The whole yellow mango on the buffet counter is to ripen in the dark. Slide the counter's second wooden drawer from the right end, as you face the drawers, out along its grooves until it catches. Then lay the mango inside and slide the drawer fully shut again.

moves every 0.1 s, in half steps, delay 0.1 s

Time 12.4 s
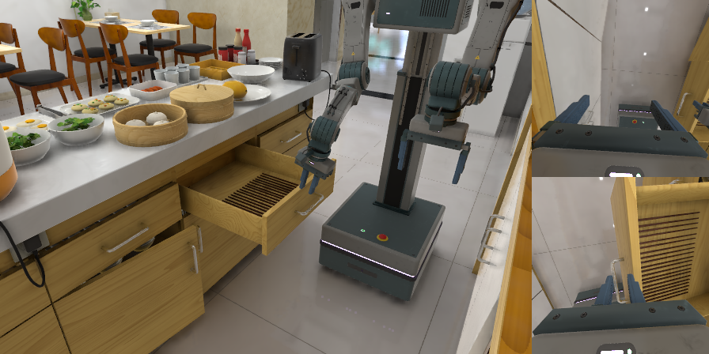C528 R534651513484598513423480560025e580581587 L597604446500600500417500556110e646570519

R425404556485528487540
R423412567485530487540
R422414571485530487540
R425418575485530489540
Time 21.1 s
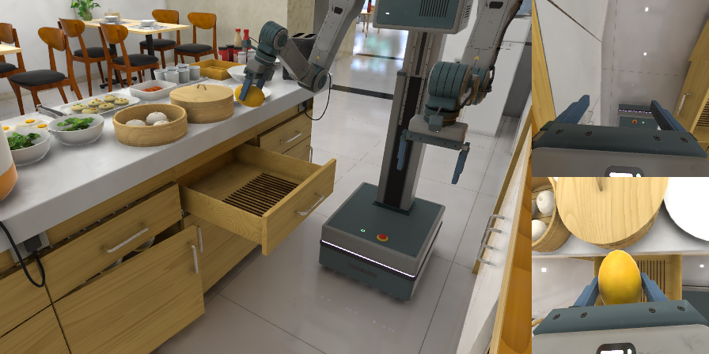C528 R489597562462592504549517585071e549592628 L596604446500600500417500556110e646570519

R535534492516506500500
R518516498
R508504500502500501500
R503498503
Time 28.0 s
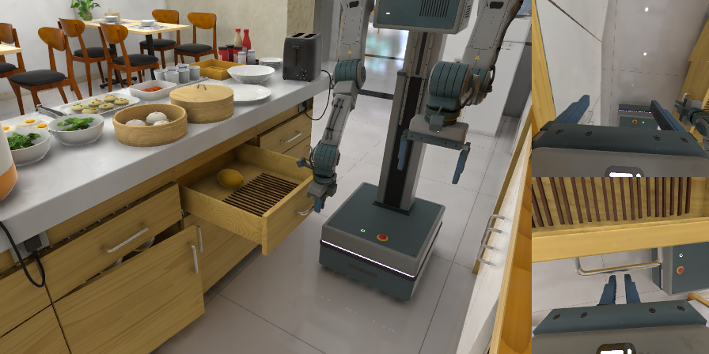C528 R549679521499598517558486580014e576580585 L597604446500600500417500556110e646570519

R456512541502500508500
R429502556505500513500
R407500569508500515500
R398498575508498517500
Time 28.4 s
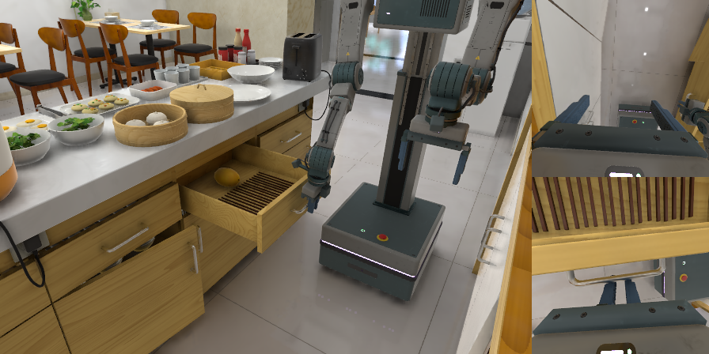C528 R540681528494598520558488580015e574583591 L597604446500600500417500556110e646570519

R392498576508498517500
R394498576508498517500
R396498573508500517500
R398498573508500517500
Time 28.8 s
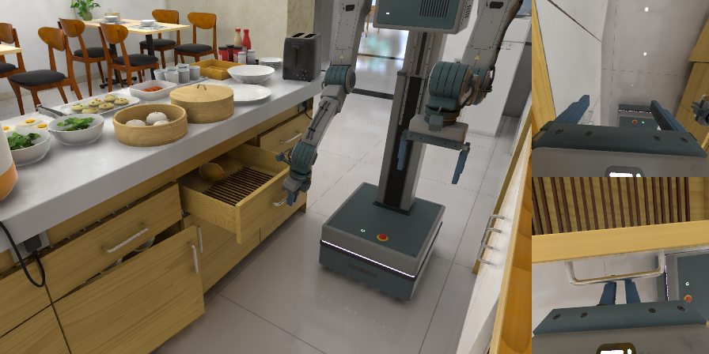C528 R524682539485596523558489580015e570586597 L597604446500600500417500556110e646570519

R398498573508500517500
R398498573508498517500
R396496573506498519500
R398496573506500517500
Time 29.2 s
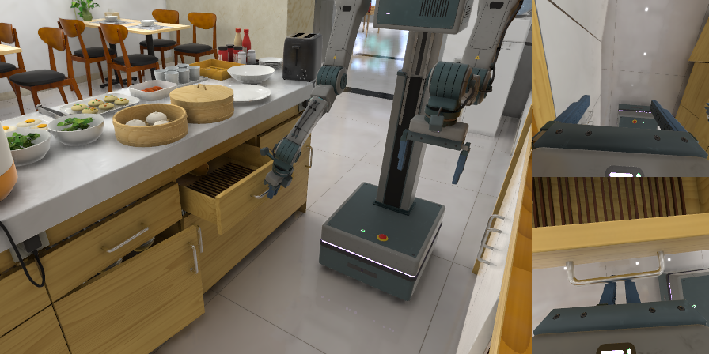C528 R504682552475593528559492580015e562589604 L597604446500600500417500556110e646570519

R398496573506500517500
R398496573508500517500
R400496572508500517500
R405496567508500517500
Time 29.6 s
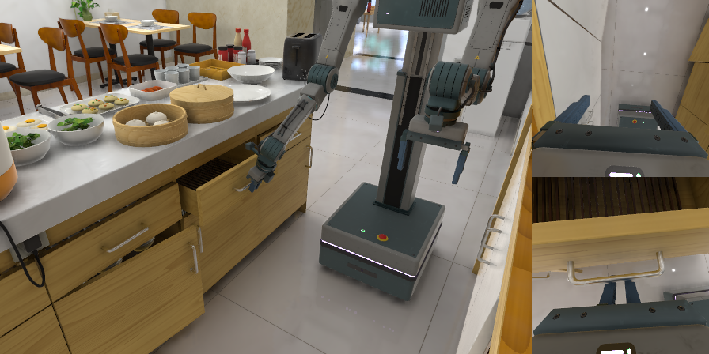C528 R487682564466588532559494580015e554588609 L597604446500600500417500556110e646570519

R412496563506498515500
R430494551
R447494539501500506500
R462494529
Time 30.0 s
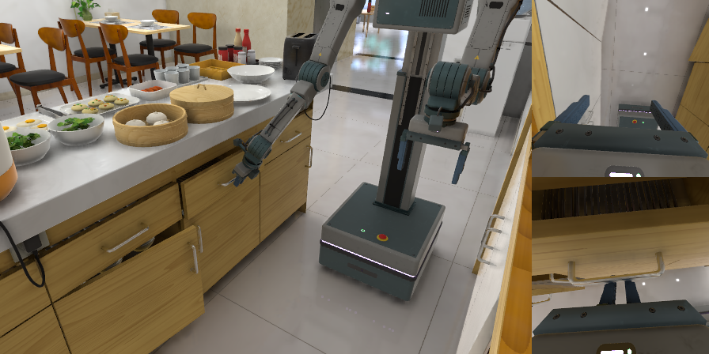C528 R474682574460585534559496581014e547586612 L596604446500600500417500556110e646570519

R474496520
R485496514
hold
hold
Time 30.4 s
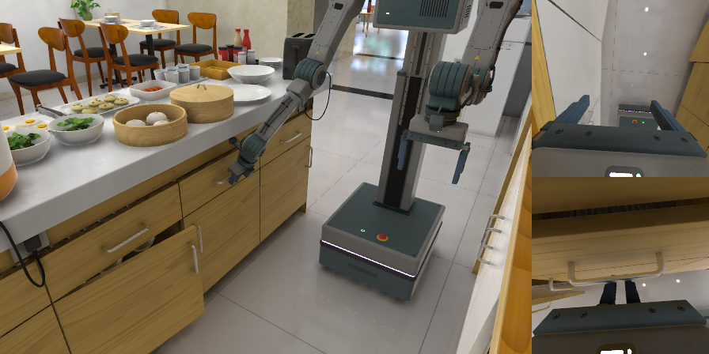C528 R471682575460585534559496580014e545585611 L597604446500600500417500556110e646570519

hold
R493494506
hold
hold
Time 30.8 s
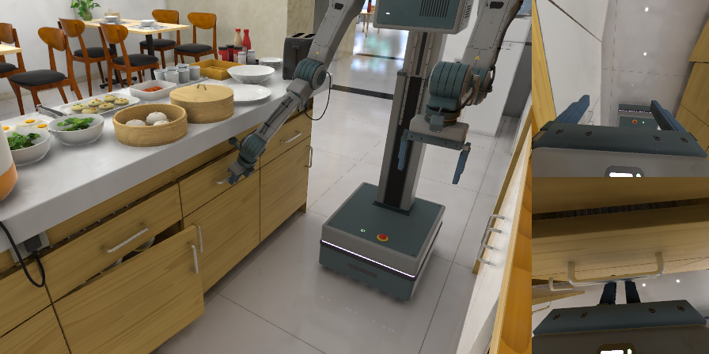C528 R471682575460585534559496580014e545585612 L597604446500600500417500556110e646570519

R515492492
R537488475500500502540
R569474453500500500540
R591458440500500500540
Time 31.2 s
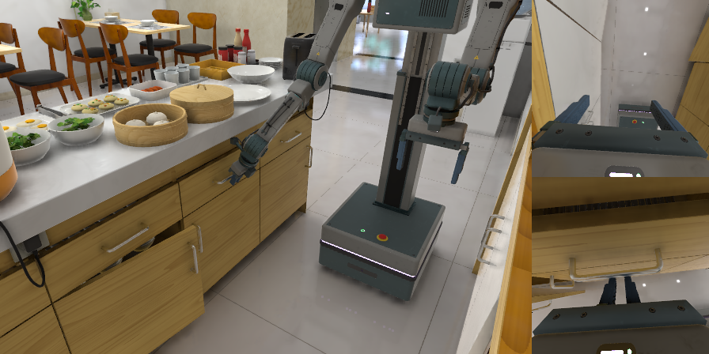C528 R475681572460585534559496580014e549587612 L596604446500600500417500556110e646570519

R595448439500500500540 L504498499
R585446443500500500540
R566456456500500500540
R548468468500500500540
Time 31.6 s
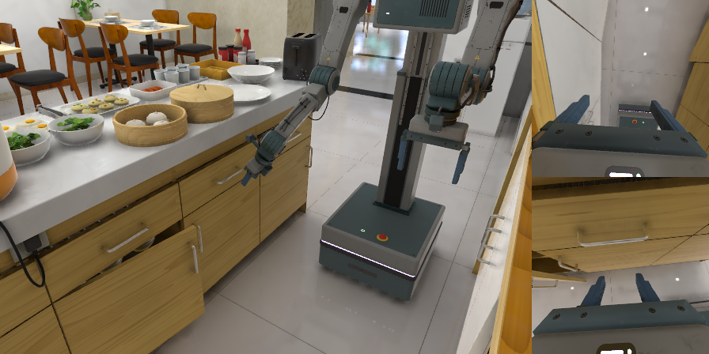C528 R490673562460585534559496581054e561592612 L597604446500600500417500556110e646570519

R527482483500500500540
R513492495500500500529
L502496501
hold
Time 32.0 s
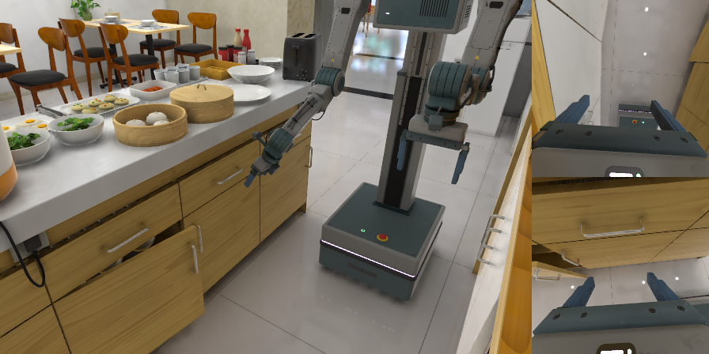C528 R493671560460585534559496581094e564592612 L596604446500600500417500556110e646570519

hold
hold
hold
hold
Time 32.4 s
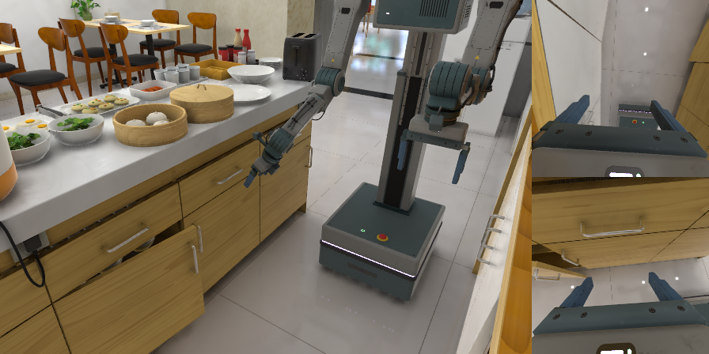C528 R494671560460585534559496581100e564592612 L597604446500600500417500556110e646570519

hold
hold
hold
hold
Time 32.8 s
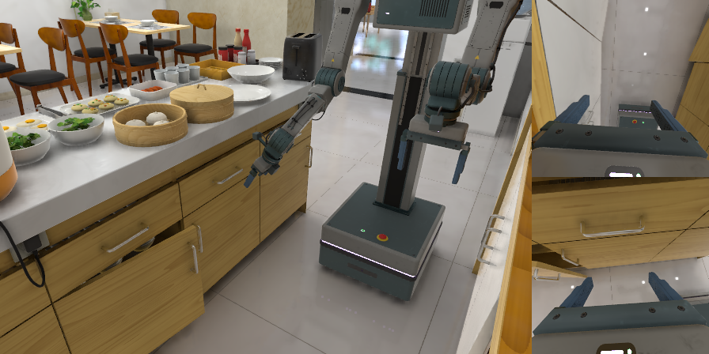C528 R494671560460585534559496581100e564592611 L597604446500600500417500556110e646570519

hold
hold
hold
hold
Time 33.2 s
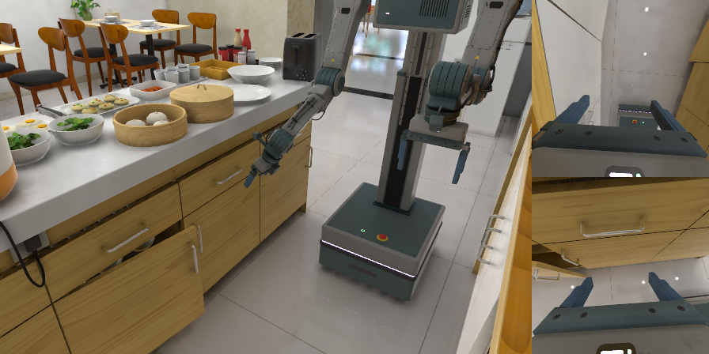C528 R494671560460585534559496581100e564592611 L597604446500600500417500556110e646570519

done
